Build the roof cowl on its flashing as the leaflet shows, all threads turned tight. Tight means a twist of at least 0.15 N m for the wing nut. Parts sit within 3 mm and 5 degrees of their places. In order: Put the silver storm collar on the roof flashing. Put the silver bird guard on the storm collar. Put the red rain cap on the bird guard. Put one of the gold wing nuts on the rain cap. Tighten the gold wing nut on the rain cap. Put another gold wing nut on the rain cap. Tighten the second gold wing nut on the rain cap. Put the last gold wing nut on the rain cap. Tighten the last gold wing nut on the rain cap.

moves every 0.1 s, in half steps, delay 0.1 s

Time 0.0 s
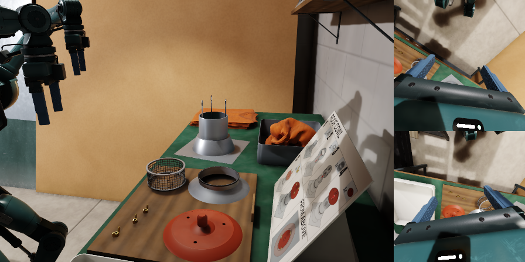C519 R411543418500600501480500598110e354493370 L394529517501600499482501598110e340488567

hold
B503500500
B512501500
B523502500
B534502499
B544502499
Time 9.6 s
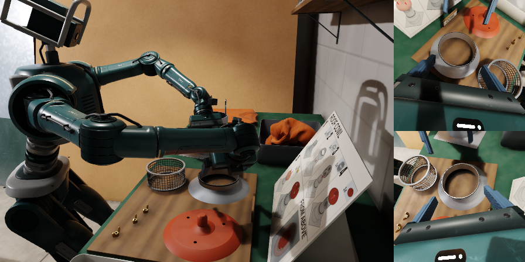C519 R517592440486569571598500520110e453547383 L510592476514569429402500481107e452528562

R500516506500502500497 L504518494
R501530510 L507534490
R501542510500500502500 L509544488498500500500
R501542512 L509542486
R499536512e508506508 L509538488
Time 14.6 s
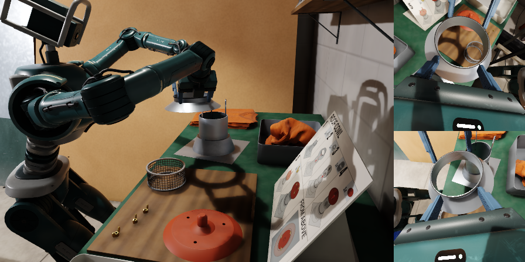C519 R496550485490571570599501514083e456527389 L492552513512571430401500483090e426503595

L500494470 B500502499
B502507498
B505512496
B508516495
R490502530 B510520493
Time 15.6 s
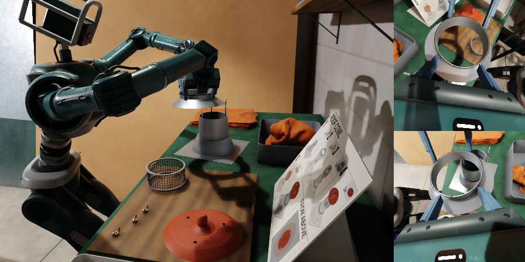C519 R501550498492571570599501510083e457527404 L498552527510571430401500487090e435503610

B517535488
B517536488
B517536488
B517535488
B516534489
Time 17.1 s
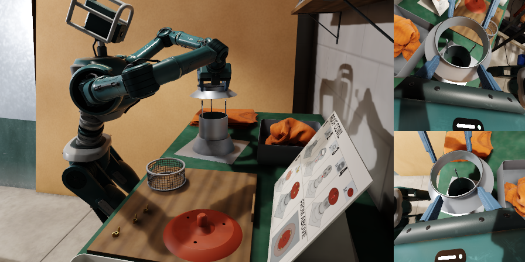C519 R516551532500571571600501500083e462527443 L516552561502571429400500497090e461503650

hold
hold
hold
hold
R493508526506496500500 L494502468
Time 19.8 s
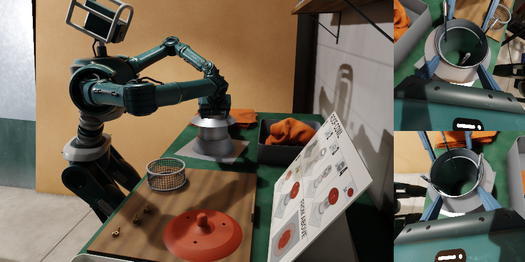C519 R516578531499571571600501500083e461538441 L516579560502570429400499497090e468515651

hold
R492506530 L496504472494502500500
R492514530 L496512472
R492526530 L494524472
R490538530 L494536472
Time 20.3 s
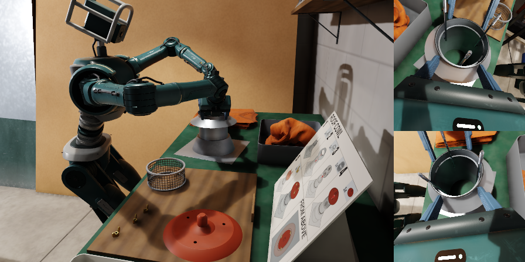C519 R516580531500570571600501500083e461539441 L516581560502570429400500497090e469516651

R490546530 L494544472
R492550530 L496548472
R492544530 L496542472
R492534530 L496534472
R490524530 L494522472
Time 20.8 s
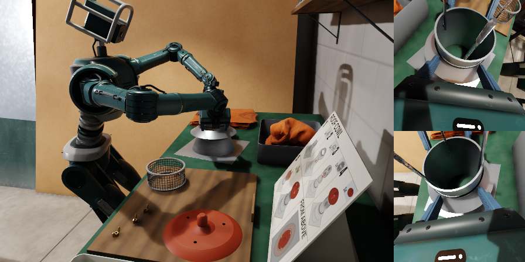C519 R516592531500570571600501499083e462544441 L516593560502570429400499497090e471523650

R490518530 L494516472
R492514530 L496512472
R492512530 L496512472
R492512530 L496510472
R492508530e511502511 L496508472
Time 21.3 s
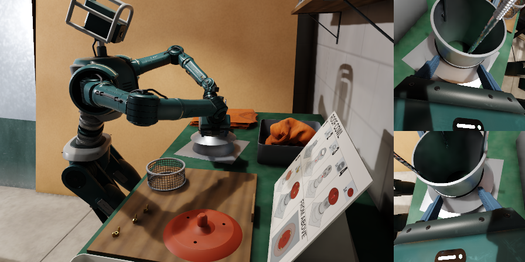C519 R516598531500571571600501499083e462546441 L516599560502570429400500497090e473527650

R492502530
hold
hold
R491500518504494500510 L495500482496502500506
R492500506502494500513 L494500492496502500510
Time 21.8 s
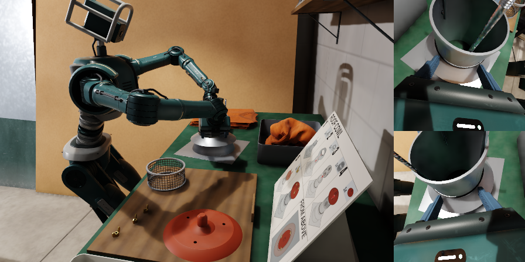C519 R516599531500570571600501500084e462546442 L516600560502570429400500497090e473528650

R493496482496496500500 L495496510496502500510
R497492450484498499500 L496488534498500500519e485496523
R500484420464498498500 L497476556
R501476400446498499500 L498462568500500500522
R502470384436500501500e490438497 L490446578500496500500
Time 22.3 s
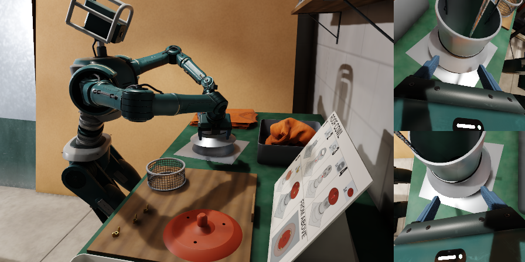C519 R515598521499580561600500502096e460542439 L515597566502569428400500498091e469527656

R501470378432500500500 L484434579500492500500
R490472393438500499500 L478424577500490500500e426476564
R478480419450498497484 L476424573500488502500e423490562
R469486438470490498500 L476424569500488502500e425500556
R459492450488482501472 L476426565500488500500e427506550
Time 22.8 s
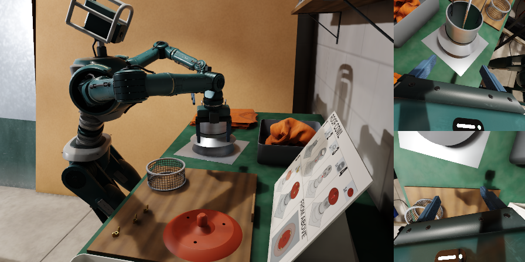C519 R512590491500600507600500503090e456530438 L509577589508569428401500489104e451521673

R446498459494478502500 L479438555502490500500e440506537
R440500465496478500476 L484452543502492500500e455502524
R440502469498478500500 L490468530e471502514
R441502471498478500480 L493482516500498500500e484500507
R449504475496480500500 L500492508
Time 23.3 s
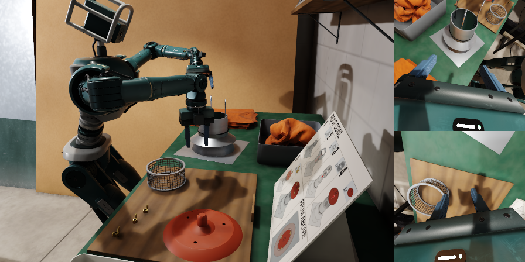C519 R496590480500600502597500524048e443533430 L505563602514569429402501481104e436522682

R455504478496480500491
R457508480498486502500
R459514482498492502500
R475522489
R490524495
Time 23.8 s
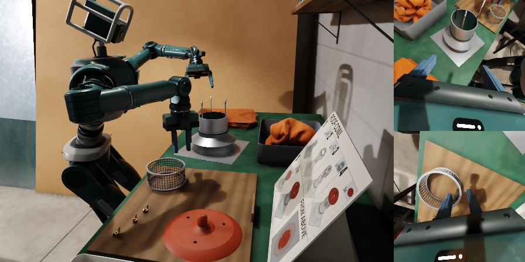C519 R484592475500600500593500537034e430538424 L505562602514569429402500481104e435522682

R498514500 L500500500
R500504500
hold
hold
R504506500
R506514500
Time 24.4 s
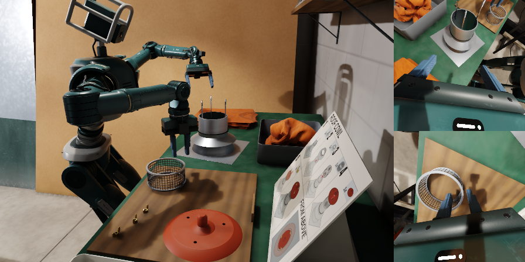C519 R484595475500600500593500536034e429539424 L504562602514569429402500481104e435522682

R508526500502500498500
R508536498
R506542498
R502540500
R500530500
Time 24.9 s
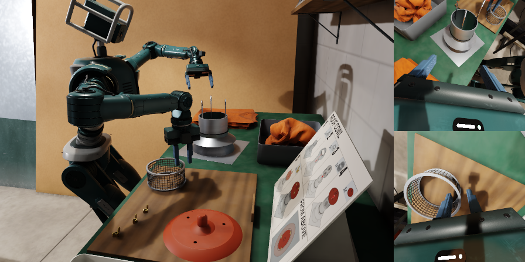C519 R486604474500600500593500536034e430540424 L504562602514569429402500481104e435522682

R500518500
R500508500
R500502500
hold
R500500500500500500488
hold
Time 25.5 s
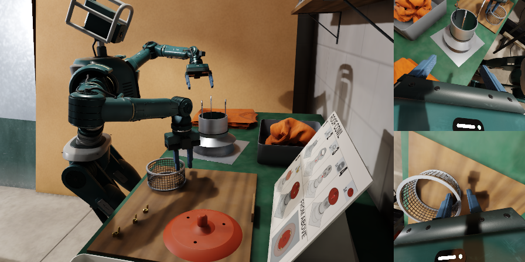C519 R486608474500600501593499536034e431541425 L504562602514569429402500481104e435522682

hold
hold
R500500500500500500478
hold
hold
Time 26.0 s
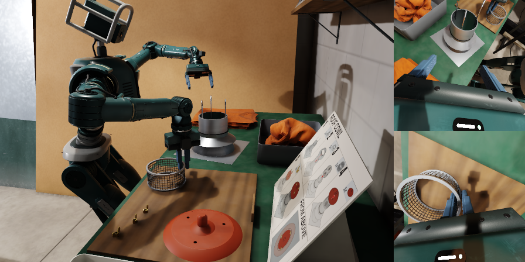C519 R486608474500600501593499536009e431541425 L504562602514569429402500481104e435522682

hold
hold
hold
R500490500
R500476502
R505456512
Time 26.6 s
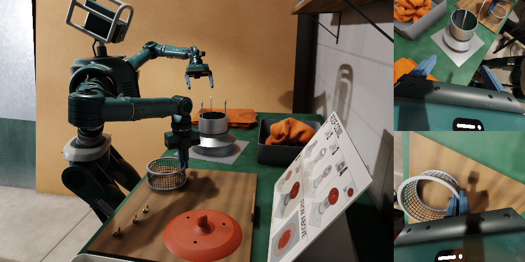C519 R486606474501600501593499536004e431541424 L505562602514569429402500481104e435522682

R515440525e526474509
R528424542e545460516
R535414558e565452529
R540410570e574446540
R544408574e574442548
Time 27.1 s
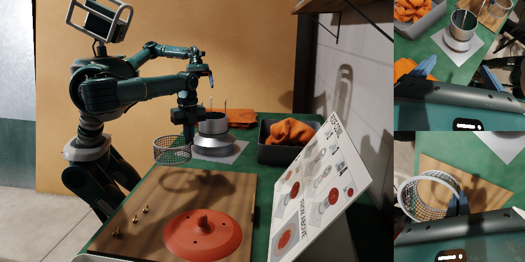C519 R492587485500600500593500536004e440533428 L505562602514569429402500481104e435522682

R544408574e569442556
R546408577e565442564
R544410576e558444569
R546412579e554444575
R550422585
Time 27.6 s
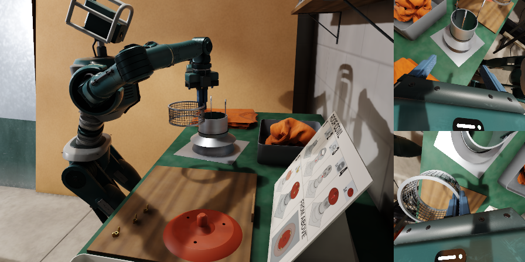C519 R505561507500600500593500537004e459517445 L505562602514569429402500481104e435522682

R553436593
R559458599
R562476605
R559492601
R555500595
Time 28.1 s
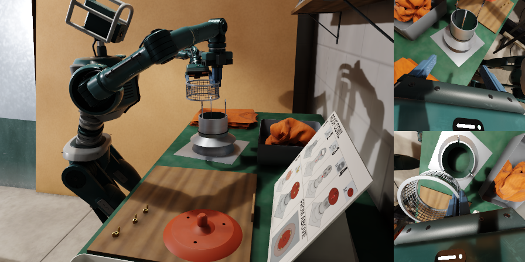C519 R520548534499600500593500537004e474508472 L505562602514569429402500481104e435522682

R548502581
R537504562
R524506537
R515508517
R508506506
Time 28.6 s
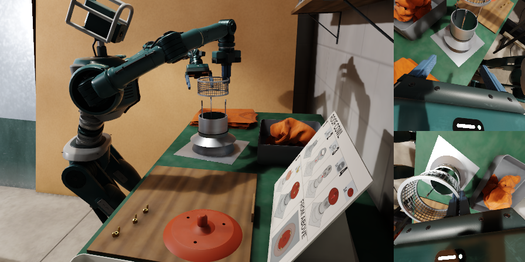C519 R530549551500600500593500537004e480510496 L505562602514569429402500481104e435522682

hold
R500498500498500500500
R500498498
hold
R498504498
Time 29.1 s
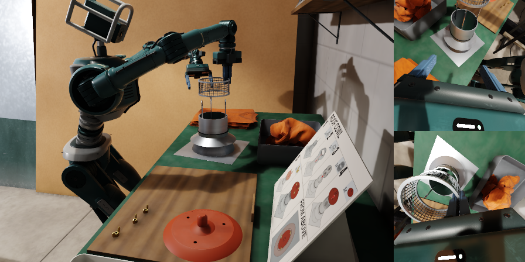C519 R531549552500600500593500537004e481510498 L504562602514569429402500481104e435522683

R496506498e496496494
R496508498e496496494
R494508498
R496510498
R498510498
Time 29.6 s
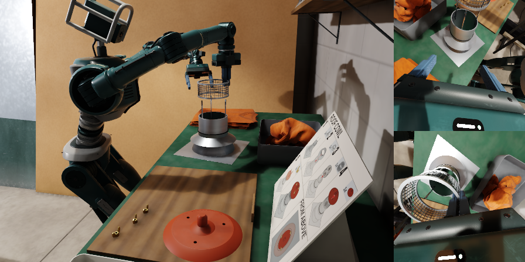C519 R530551551500600500593500537004e480510496 L504562602514569429402500481104e435522683

R500510500
R500510500
R498508500
R498508500
hold
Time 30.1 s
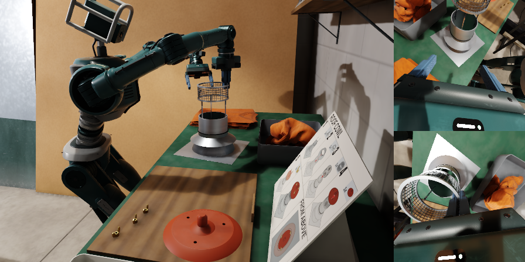C519 R530554551500600500593500537004e481511495 L505562602514569429402500481104e435522682

hold
hold
R500510500
R500524500
R500538500
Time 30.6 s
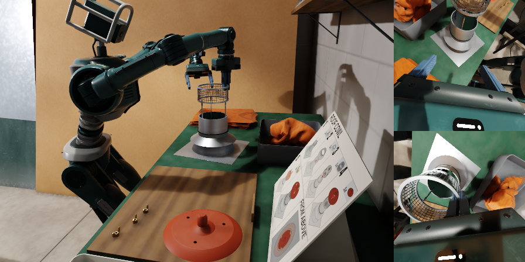C519 R530556551500600500593500537004e481511495 L504562602514569429402500481104e435522682

R500548500
R502548500502500502500
R500542500
R500530500
R498520500
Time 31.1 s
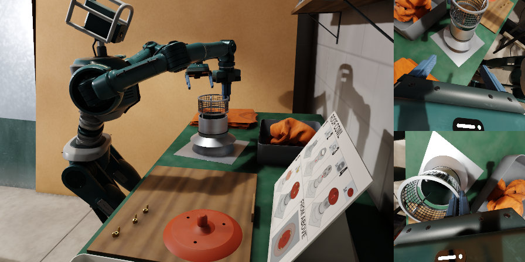C519 R530569551499600501593500537004e483517493 L505562602514569429402500481104e435522682

R500514500
R500512500
R500508500
hold
hold
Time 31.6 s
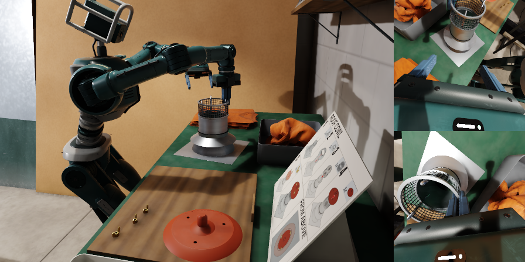C519 R530572551499600501593500537004e484519492 L505562602514569429402500481104e435522682

hold
R500500500500500500520
hold
hold
hold
hold
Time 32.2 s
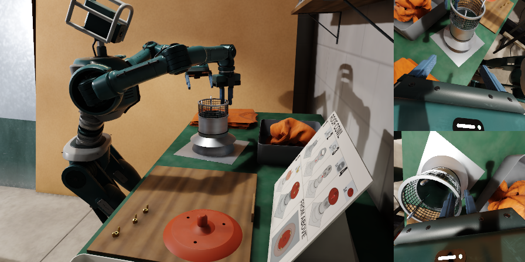C519 R530572551500600501593500537024e484519492 L504562602514569429402500481104e435522682

hold
R500494500
R500482500
R500464498
R498442496
R495434478500496498508
R489444445500492500500
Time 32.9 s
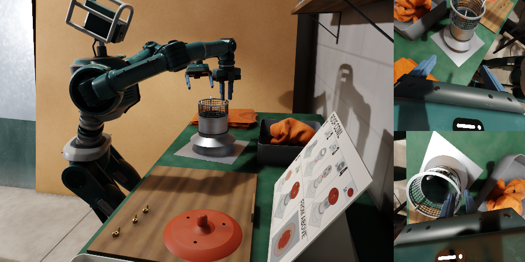C519 R530564551500600501593500537024e483515493 L505562602514569429402500481104e435522682

R483466411500490500519e476478423
R478490387500488500500e467490398
R475508374500484502505e462506388
R473520374498484502500
R475528376498484500500
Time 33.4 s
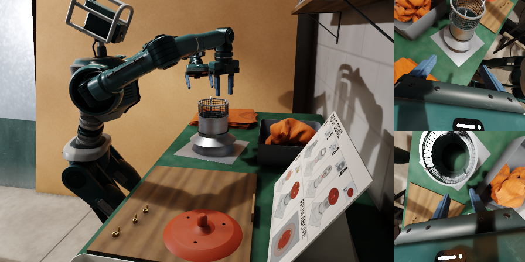C519 R525557526500600501588499547046e475512470 L504562602514569429402500481104e435522682

R475534376500484502500
R475538376500486502500
R474538378498486500500
R474538378498484500500e436532430
R474538378498484502500
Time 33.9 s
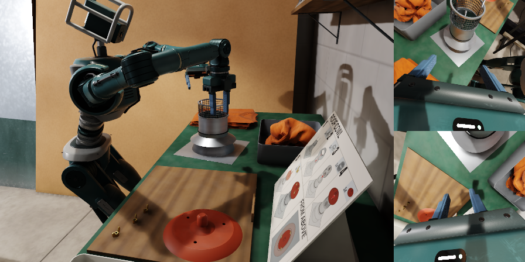C519 R518566491501600501581499559046e460521444 L505562602514569429402500481104e435522683

R474538378500486502500
R475540376500486502500
R474538378498486500500
R474536380498486500500
R474536380500486500500
